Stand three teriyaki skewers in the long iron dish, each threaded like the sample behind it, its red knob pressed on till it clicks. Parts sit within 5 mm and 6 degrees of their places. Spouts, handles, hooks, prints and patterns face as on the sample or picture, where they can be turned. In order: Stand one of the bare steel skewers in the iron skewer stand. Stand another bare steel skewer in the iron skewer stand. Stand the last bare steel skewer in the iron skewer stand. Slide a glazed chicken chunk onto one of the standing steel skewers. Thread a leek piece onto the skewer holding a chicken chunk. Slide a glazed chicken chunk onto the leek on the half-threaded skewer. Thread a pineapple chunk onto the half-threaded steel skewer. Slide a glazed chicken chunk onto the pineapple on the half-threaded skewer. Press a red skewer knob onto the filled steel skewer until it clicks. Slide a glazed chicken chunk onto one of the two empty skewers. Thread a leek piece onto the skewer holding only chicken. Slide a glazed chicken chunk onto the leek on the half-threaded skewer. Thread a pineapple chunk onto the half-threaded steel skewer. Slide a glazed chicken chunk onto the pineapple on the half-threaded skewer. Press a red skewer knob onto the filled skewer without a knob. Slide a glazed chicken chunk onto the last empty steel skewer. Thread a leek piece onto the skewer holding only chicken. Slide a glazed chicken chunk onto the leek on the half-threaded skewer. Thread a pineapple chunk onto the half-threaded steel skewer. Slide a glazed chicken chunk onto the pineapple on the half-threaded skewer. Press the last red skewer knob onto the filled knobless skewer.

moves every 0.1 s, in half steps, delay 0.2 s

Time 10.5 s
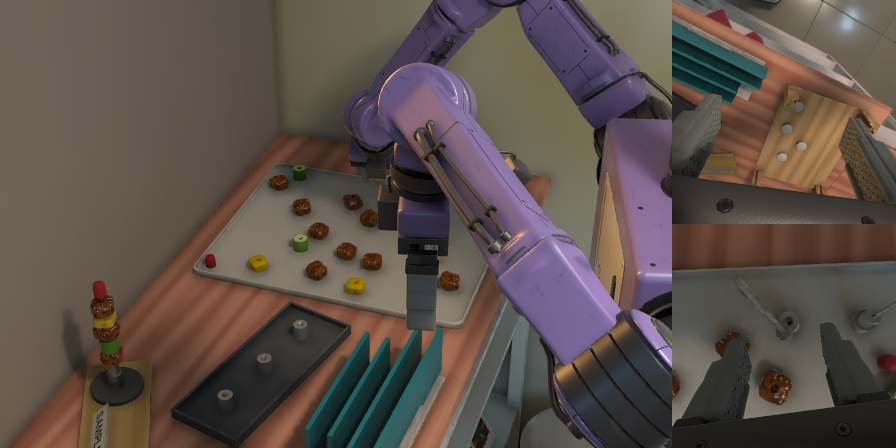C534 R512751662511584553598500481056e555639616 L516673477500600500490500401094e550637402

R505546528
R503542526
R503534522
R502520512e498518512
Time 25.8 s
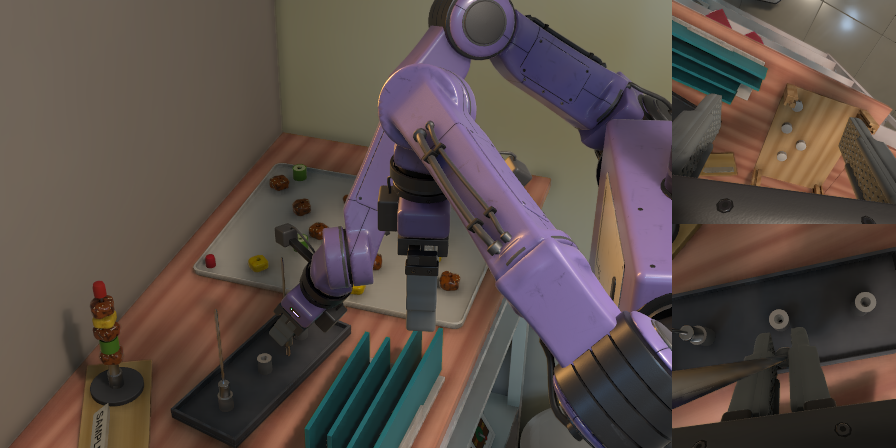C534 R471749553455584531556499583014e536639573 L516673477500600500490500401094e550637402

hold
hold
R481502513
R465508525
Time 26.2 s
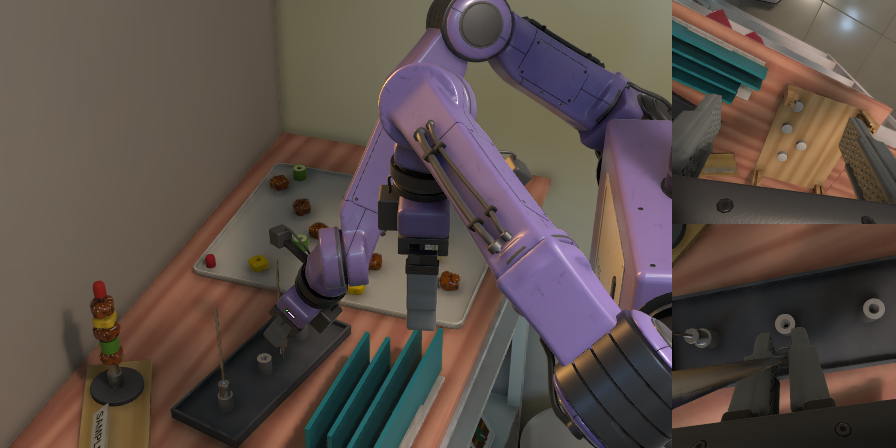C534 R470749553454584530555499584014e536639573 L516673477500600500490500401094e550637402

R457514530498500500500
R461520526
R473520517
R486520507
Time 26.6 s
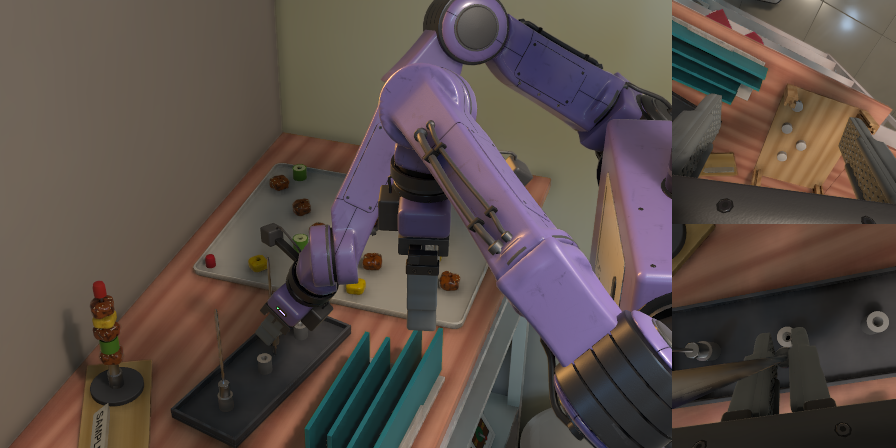C534 R466750556455584530555500584014e534641575 L516673477500600500490500401094e550637402

R496522502
R500524500
R500532500
R500538500
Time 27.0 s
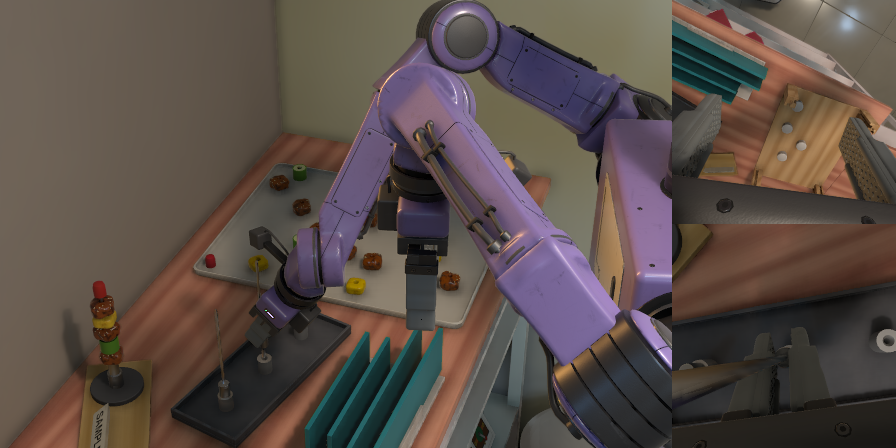C534 R462754558455584530555500584014e532645575 L516673477500600500490500401094e550637402

R500530500
hold
R500506500
hold
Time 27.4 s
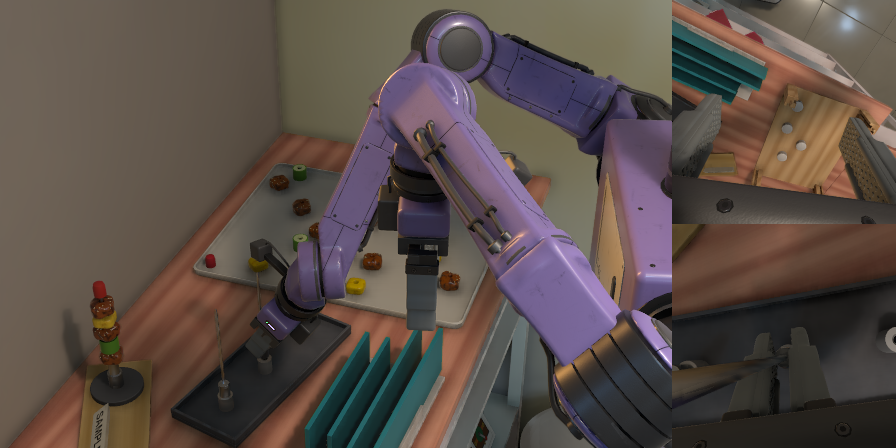C534 R462759558455584530555500584014e530648573 L516673477500600500490500401094e550637402

hold
hold
R500502500500500500528
hold
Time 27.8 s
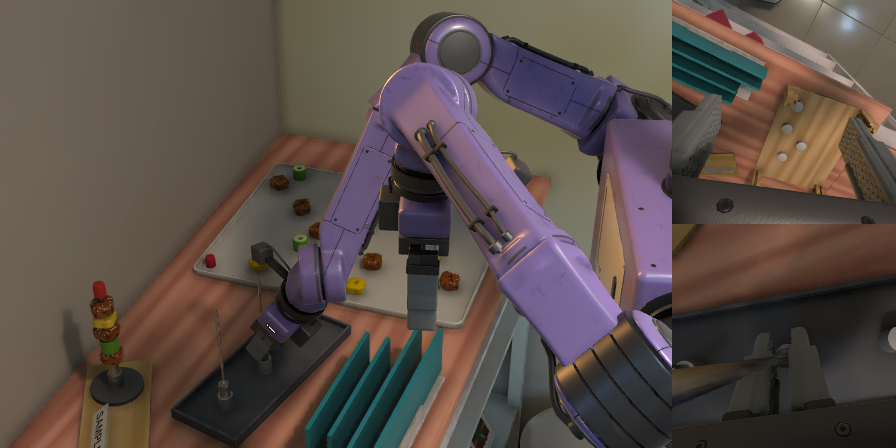C534 R462759558454584530555500584014e530648573 L517673477500600500490500401094e550637402

hold
hold
R504498500
R514492493
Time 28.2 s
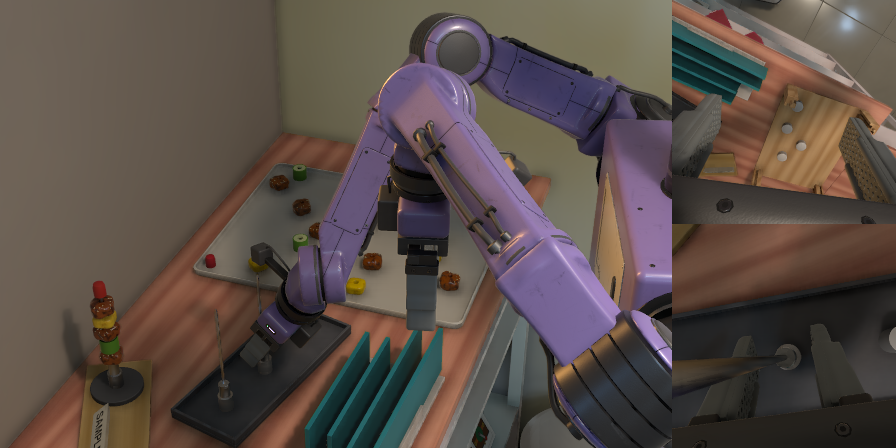C534 R462760558454584530555500584042e530648573 L516673477500600500490500401094e550637402

R531484483e510480496
R559472478500506500500
R585464485500516500500
R603462516500528500500
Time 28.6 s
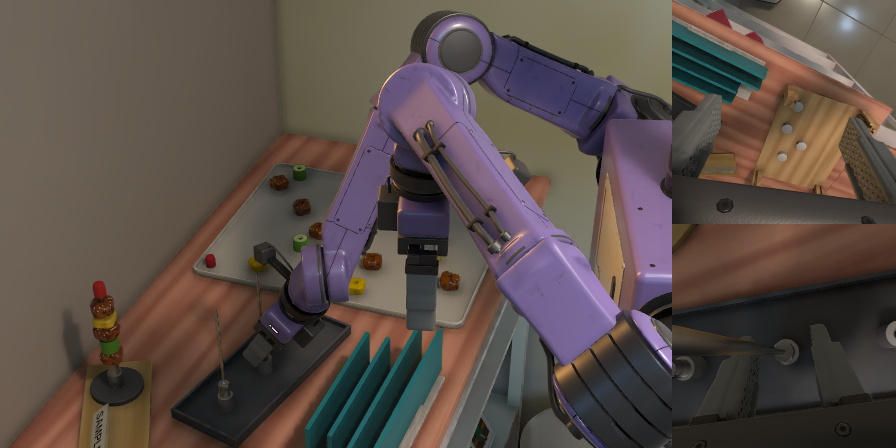C534 R464759557454584530555500584042e531647573 L516673477500600500490500401094e550637402

R612466554500538498500
R611474588500546498500e545442516
R608480608500550498500e545450528
R601482616500550498500e543456534
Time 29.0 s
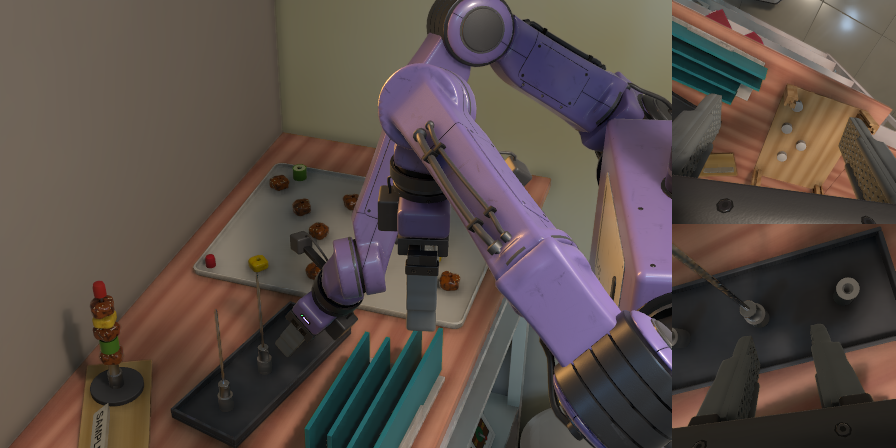C534 R478753558458584535564501577042e537638571 L516673476500600500490500401094e550637402

R599484622502550498500e541460536
R597484622502550500500e541464538
R595486624502550500500
R593488624500552500500
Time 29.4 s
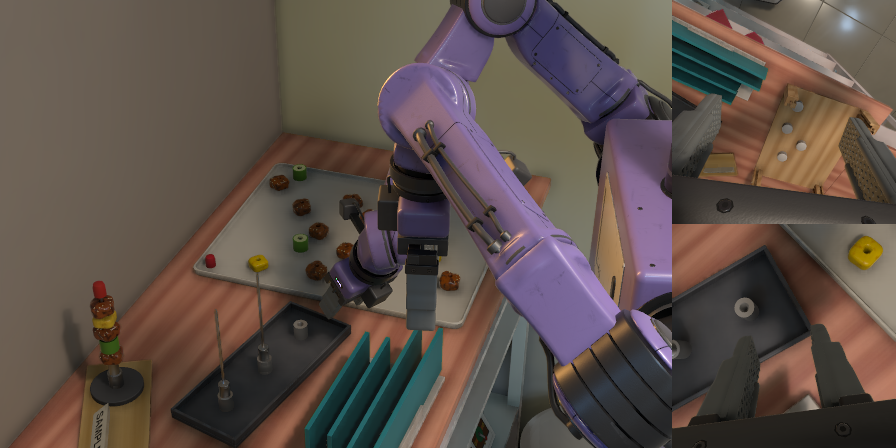C534 R494750575468584544582500558042e544630575 L516673477500600500490500401094e550637402

R593488626500552498500
R593490626500552498500e540480550
R591490628500550498500e542482554
R591490626502550500500e542486554
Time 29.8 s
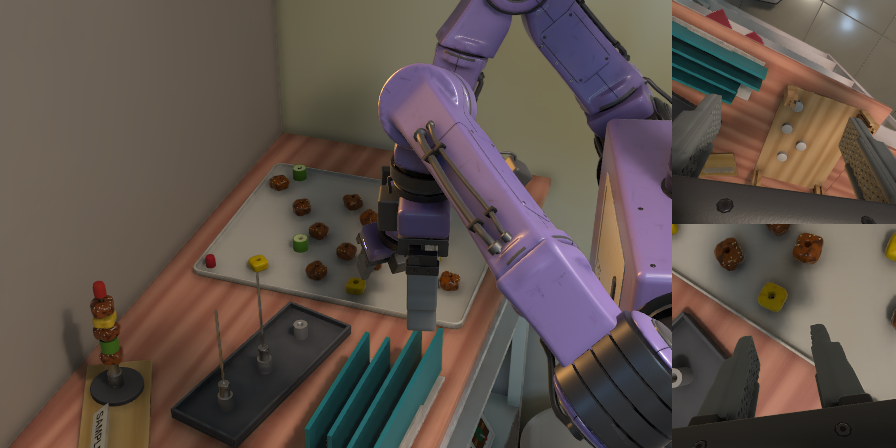C534 R509748594481584551594500534042e550625582 L516673477500600500490500401094e550637402

R591492626502550500500
R591492626502550500500
R591494626500550500500
R591496626500550498500e538498556
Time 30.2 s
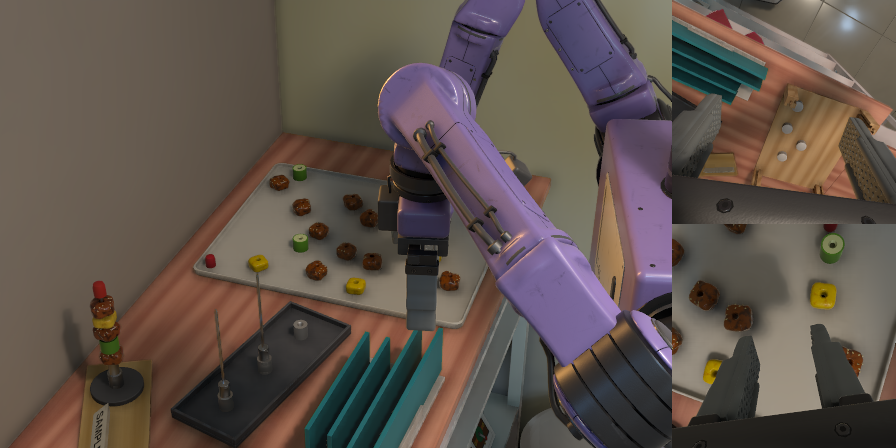C534 R523746614495584554600500508042e557623590 L516673477500600500490500401094e550637402

R589500624500550498500e536504557
R585508621502548498500e526512557
R580516615502546500500e516520555
R566526597502538500500
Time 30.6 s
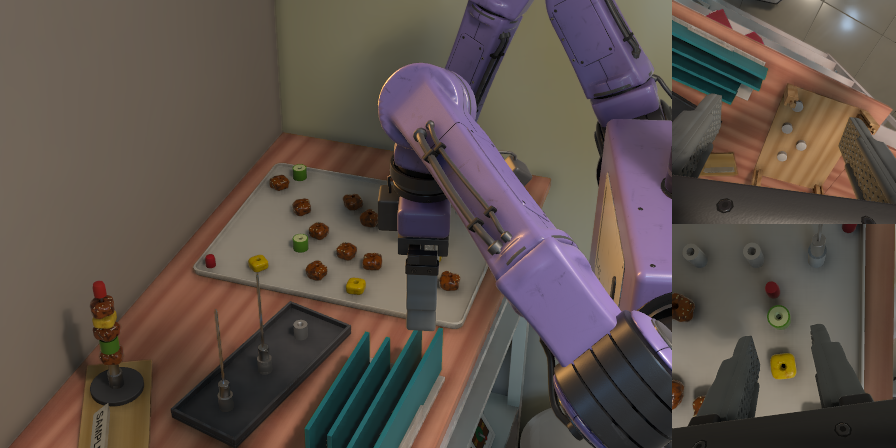C534 R538746636512584553598500478042e564623601 L516673477500600500490500401094e550637402

R549532574502532498500
R530526545
hold
R506504510500504500500
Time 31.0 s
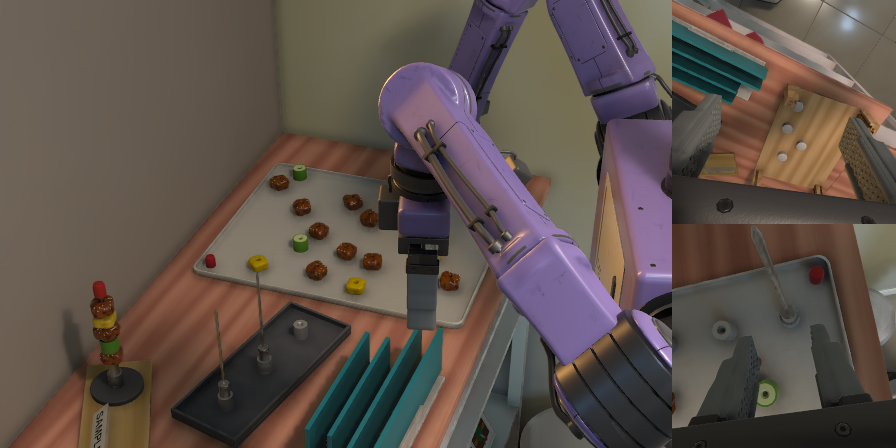C534 R548750650522584550591500459042e564627608 L516673477500600500490500401094e550637402

hold
hold
hold
R504514506500500500495
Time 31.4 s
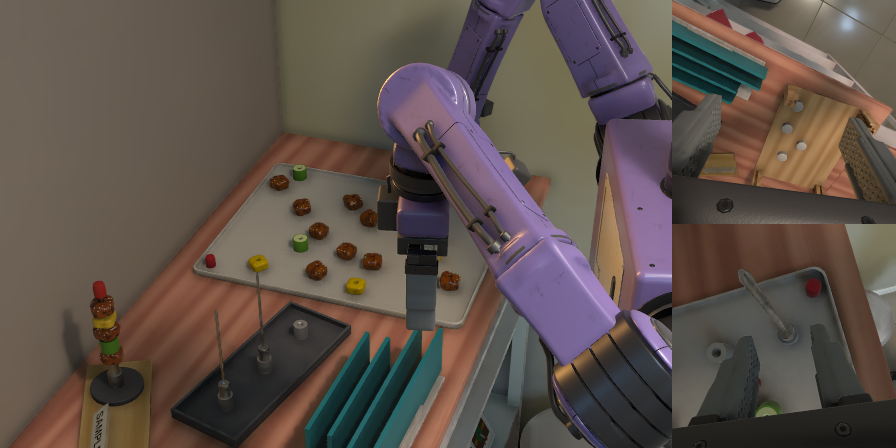C534 R549751652524584549590500456042e564627608 L516673477500600500490500401094e550637402

R507526514
R511540520
R513544527e479534527
R513542525e483532525
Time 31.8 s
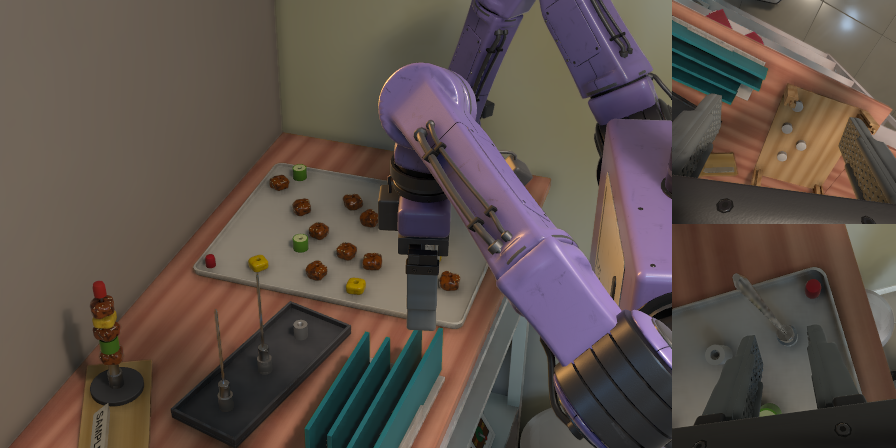C534 R550752653524584549590500456037e563628609 L516673477500600500490500401094e550637402

R511534520e487526522
Re492516512
hold
hold
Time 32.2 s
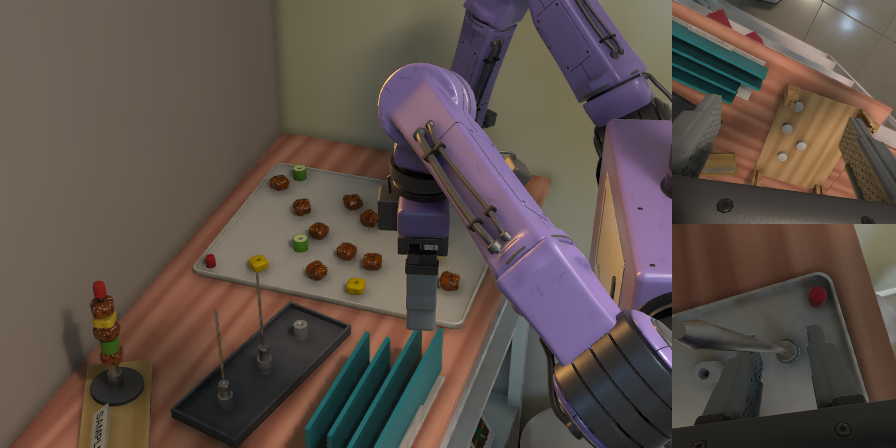C534 R552760657524584549590500456037e559634613 L516673477500600500490500401094e550637402

hold
R500500500
hold
R500500500500500500463
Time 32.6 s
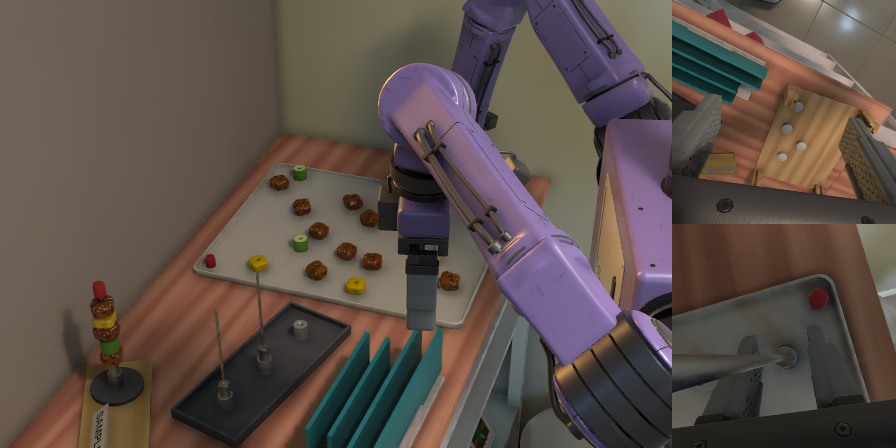C534 R552760657524584549590500456037e559634614 L516673477500600500490500401094e550637402

hold
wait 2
R500498500
R500482500
R500464498
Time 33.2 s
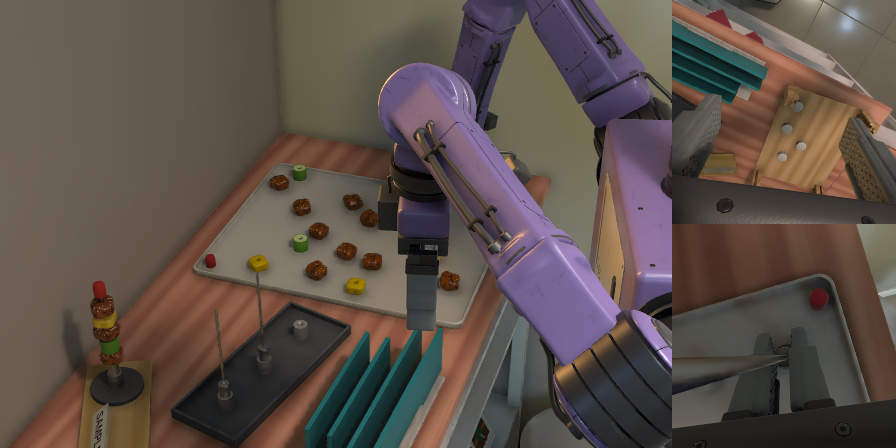C534 R552760657524584549590500456014e559634614 L516673477500600500490500401094e550637402

R494438492500494500500
R485422477500488500500e551444464
R462428448500480502500e540446454
R441448420500474500500e516460449
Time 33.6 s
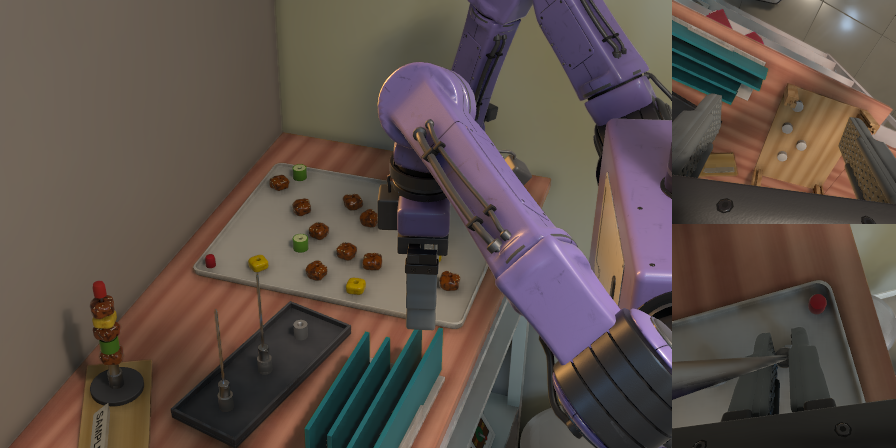C534 R551754657524584549590500457014e561631612 L516673477500600500490500401094e550637402

R426470397500468500500e490474446
R416486387500466500500e476484447
R414494385500464500500e470490449
R415498383500462500500e468496449
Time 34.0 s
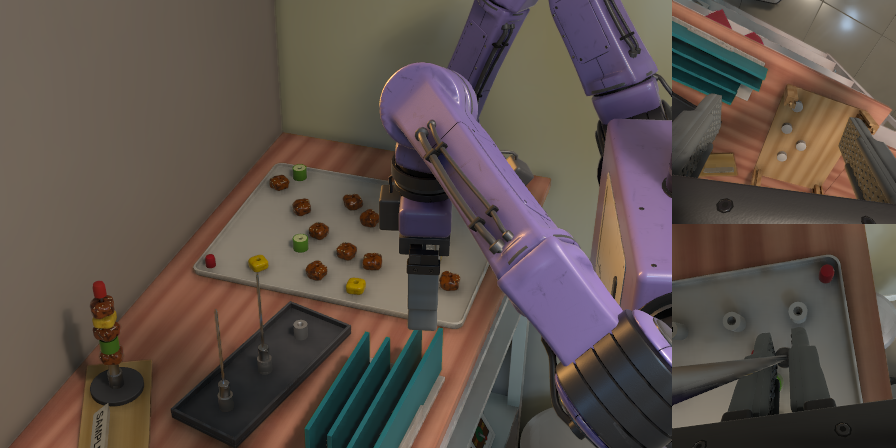C534 R542746645516584552596500471014e565624604 L517673477500600500490500401094e550637402

R415498381500460500500e468498451
R415500381498458500500
R413500380498454500500
R413502380498452500500
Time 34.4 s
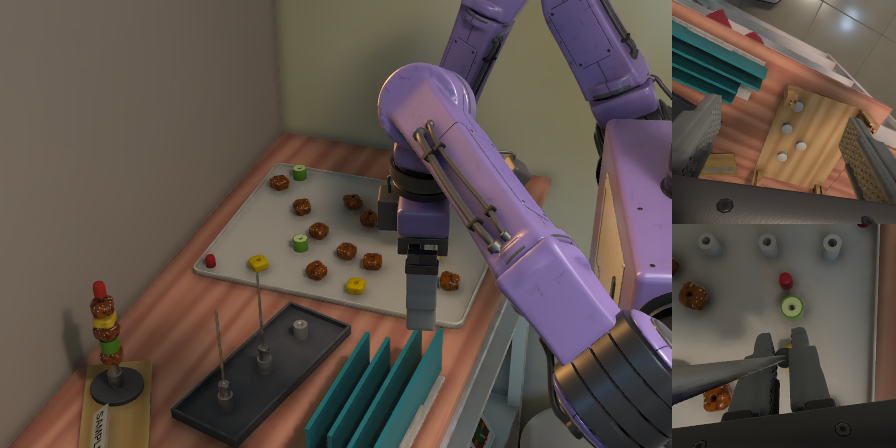C534 R527745624504583555600500494014e559622593 L516673477500600500490500401094e550637402

R415504383498452500500e468508457
R416504387498452500500e470510461
R418504391498452500500e471512467
R420504395498450502500e473514469
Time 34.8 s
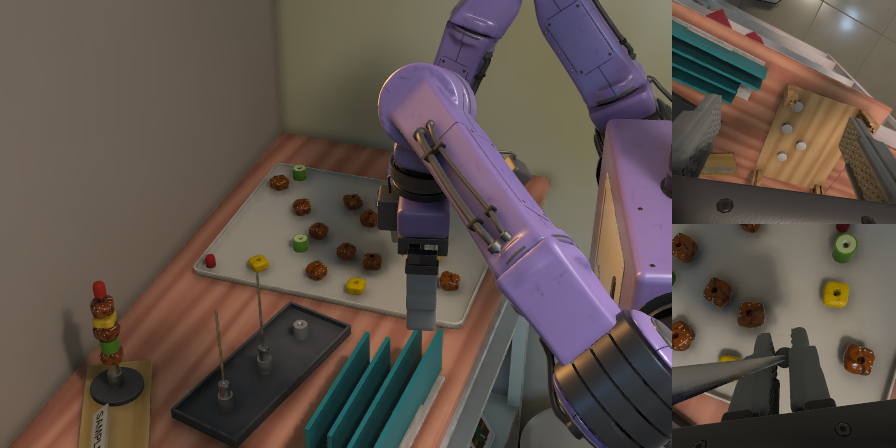C534 R514746606490584554598499519014e554623586 L516673477500600500490500401094e550637402

R424504397498450502500e473514473
R424504401498450502500e475516477
R426504403500452500500e475518479
R424504407500452500500e475520483
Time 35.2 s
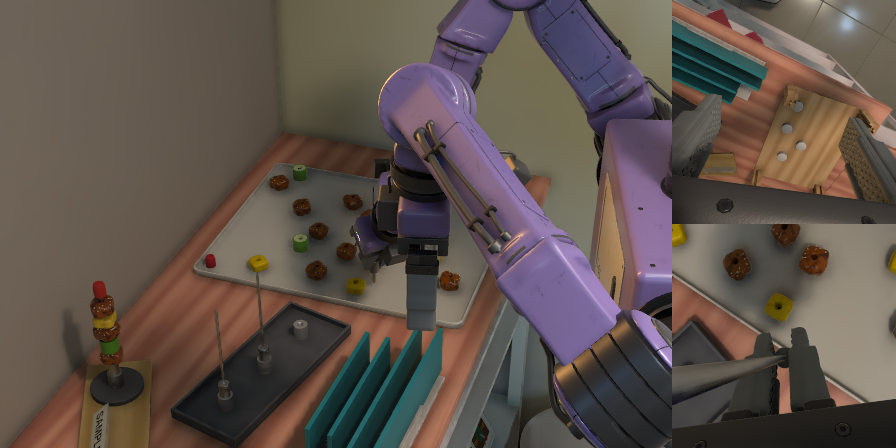C534 R503746592478584550591500541014e551625582 L516673477500600500490500401094e550637402

R423504411500452500500
R423506419498452500500
R430510445498456500500
R439514474498464502500
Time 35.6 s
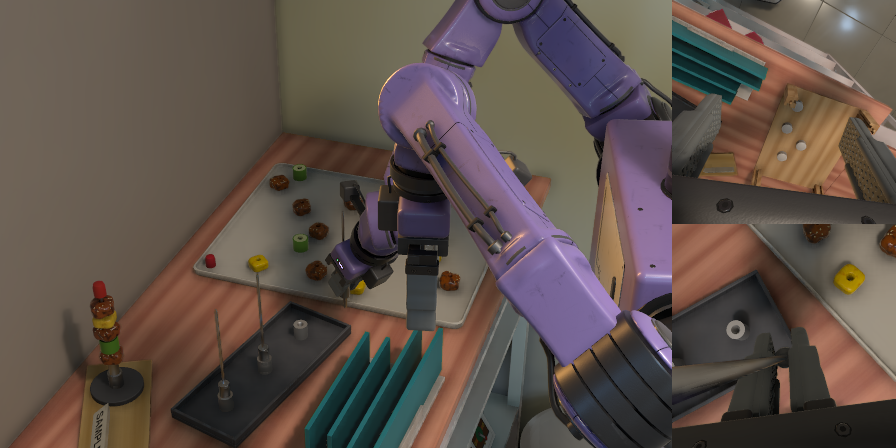C534 R491747577466584543577499564014e546628579 L516673477500600500490500401094e550637402

R458512494500476502500
hold
hold
hold
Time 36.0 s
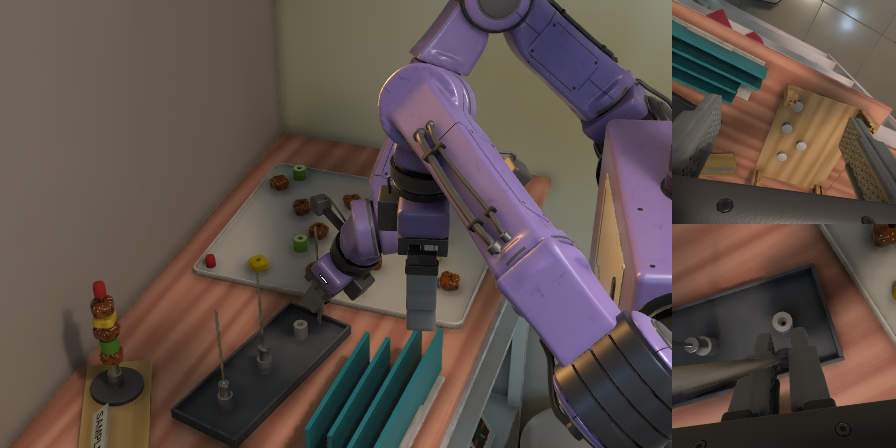C534 R482749572458584535564500577014e542632579 L516673477500600500490500401094e550637402

hold
hold
R483504513
R469508527
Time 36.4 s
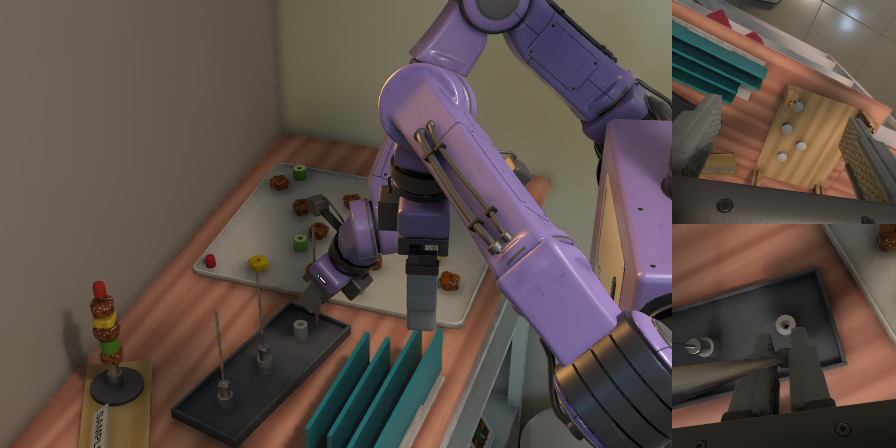C534 R482749572458584535563500578014e542632579 L516673477500600500490500401094e550637402

R461516532
R465520531e481526523
R475522521
R488520512
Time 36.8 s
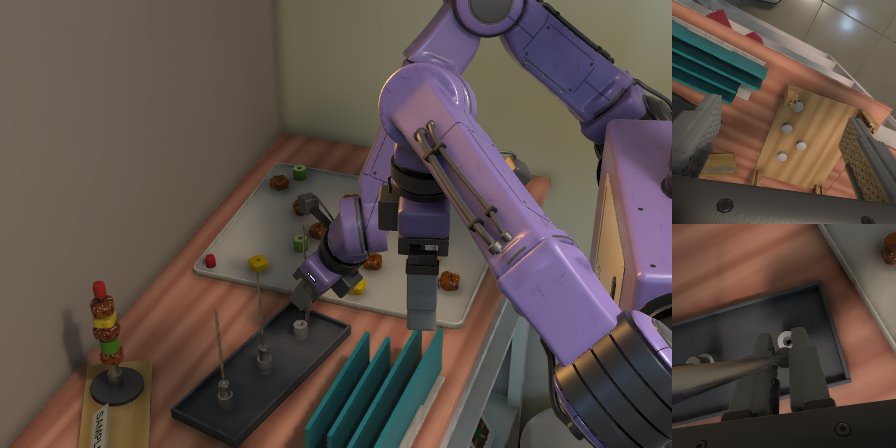C534 R477750576458584535563500578014e541634581 L516673477500600500490500401094e550637402

R496522504
R500524500
R500534498
R500538500498500500500
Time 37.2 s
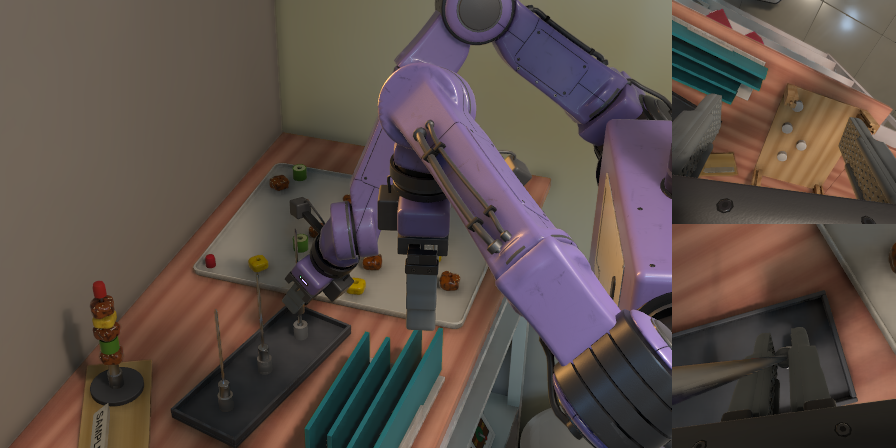C534 R475754578458584535563500578014e538638582 L516673477500600500490500401094e550637402

R500532500
hold
hold
hold
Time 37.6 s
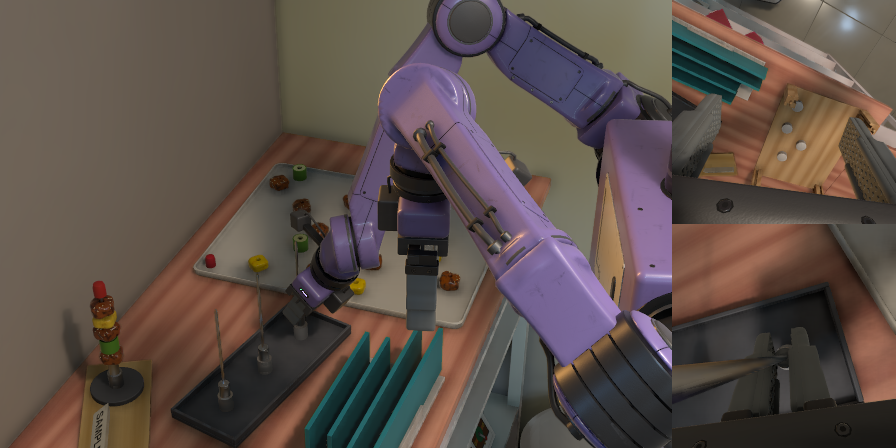C534 R475759578458584534563500578014e535641582 L516673477500600500490500401094e550637402

hold
hold
R500502500500500498534
hold
hold
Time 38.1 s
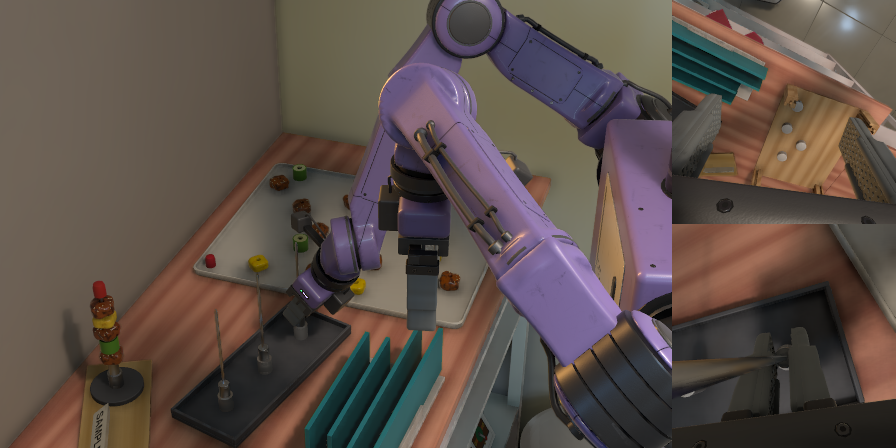C534 R475759578458584534563500578014e535641581 L516673477500600500490500401094e550637402

hold
R502498498
R512490492
R525480485
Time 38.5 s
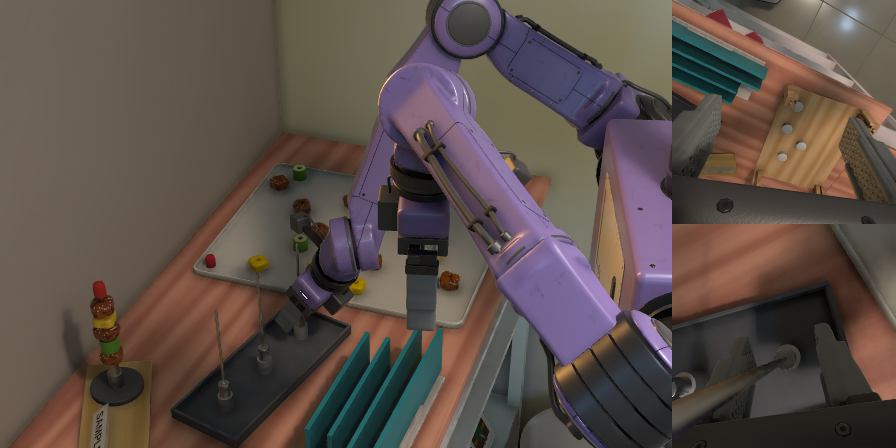C534 R475760578458584534563500578048e535642581 L516673477500600500490500401094e550637402

R549466482500504500500
R567456489500508502500e538450496
R581462521500512500500e544450512
R584474563500516500500e545458532
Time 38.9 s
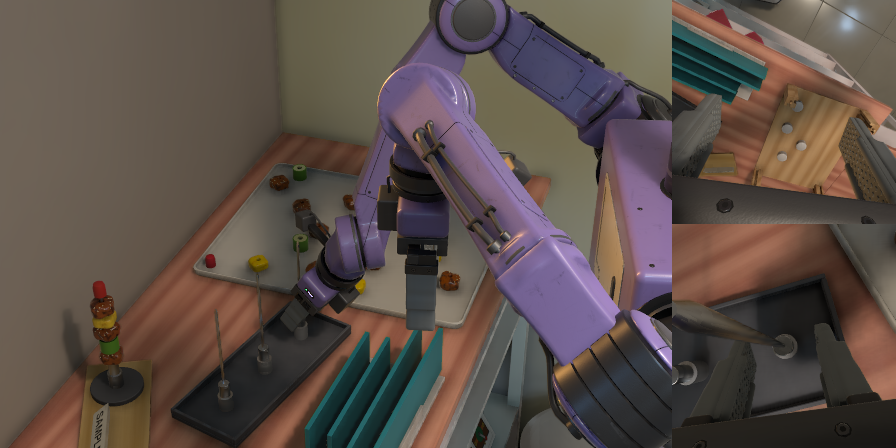C534 R478757576458584534563500577048e537639580 L516673477500600500490500401094e550637402

R564488603500520500500e538472550
R539496626500522500500e532486561
R503498632500524500500e520500563
R475502631500524498500e508514556
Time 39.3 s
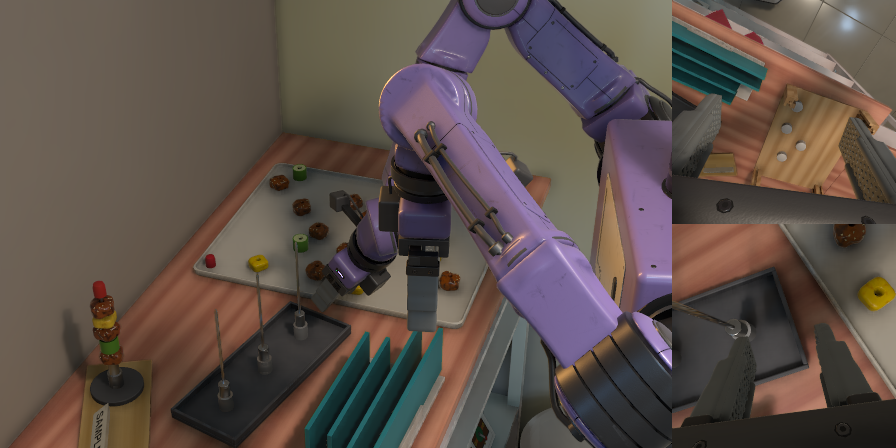C534 R490752583460584537569500572048e544632584 L517673476500600500490500401094e550637402

R453506624502522500500e494526548
R446514612502520500500e482536541
R454528588502518500500
R466538561500514500500
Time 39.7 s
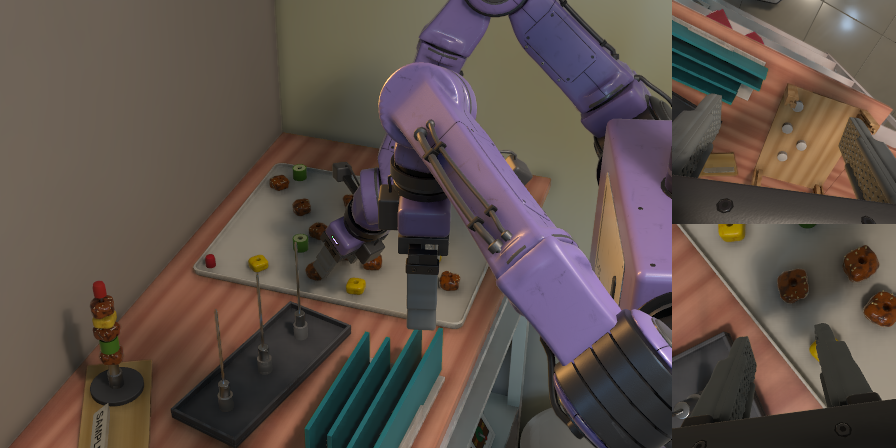C534 R489752603466584542578500563048e546633593 L516673477500600500490500401094e550637402

R481534533
hold
hold
hold
